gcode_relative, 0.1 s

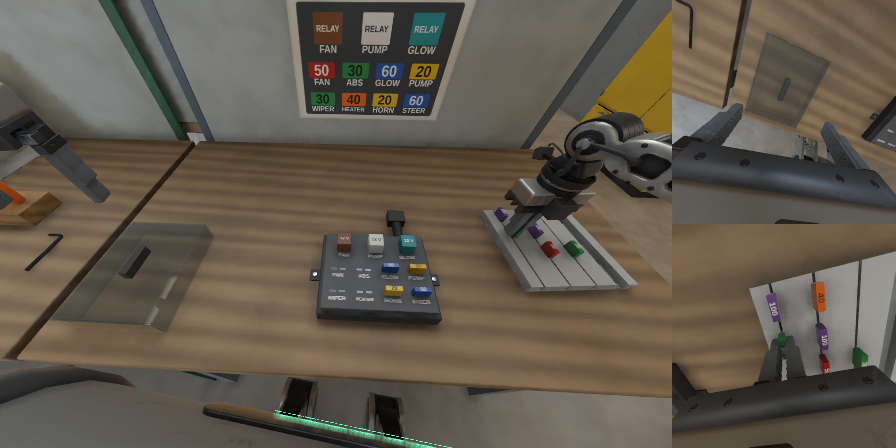R 480 -323 41, 0 0 -100, 19 -98 0, 8. L 270 411 224, 0 0 -100, 26 -97 0, 110. Base. Head 9 50. Camera 117 12 417, 64 10 -76, 16 -99 0

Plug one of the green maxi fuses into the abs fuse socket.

T1 G91 G1 X-3.0 Y6.3 Z15.6 A0.0 B0.0 C1.3 S0.0
